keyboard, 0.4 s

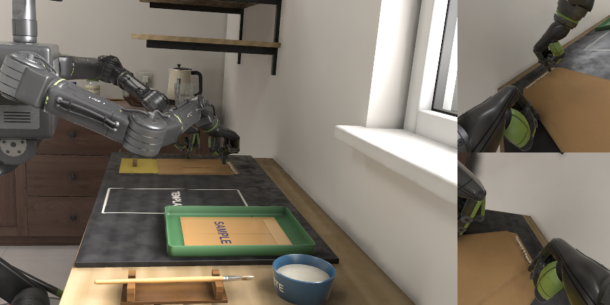R 7 368 1489, 13 99 10, 72 -16 68, 0, tips 21 45 80, 17 48 125, 6 44 74, -10 40 66, -22 39 60. L -114 384 1603, 16 96 -24, -98 19 9, 0, tips 21 -44 80, 18 -46 124, 6 -44 74, -10 -40 66, -22 -39 60. Base. Camera 413, 1 22 97, 100 -6 0

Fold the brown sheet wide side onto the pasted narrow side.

R> d1 f1 w6 q1 L> f1 s1
